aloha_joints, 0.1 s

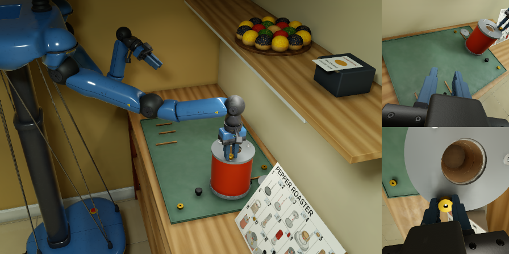R joints 30 67 38 0 -105 -123, 657 -545 235, 0 0 -100, 100 5 0, 24. L joints -7 22 143 32 -111 0, 502 53 374, 61 -58 -54, -62 -78 13, 28. Torso joints 716. Base. Camera 157 -1654 1156, 24 80 -55, 96 -28 1
[-0.118, 0.388, 2.496, 0.567, -1.935, -0.004, 0.30, 0.521, 1.167, 0.667, 0.005, -1.834, -2.139, 0.26, 0.716, 0.000, 0.000, 0.000]

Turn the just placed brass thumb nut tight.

[-0.121, 0.388, 2.498, 0.564, -1.936, -0.003, 0.30, 0.524, 1.165, 0.670, 0.005, -1.835, -1.994, 0.15, 0.716, 0.000, 0.000, 0.001]
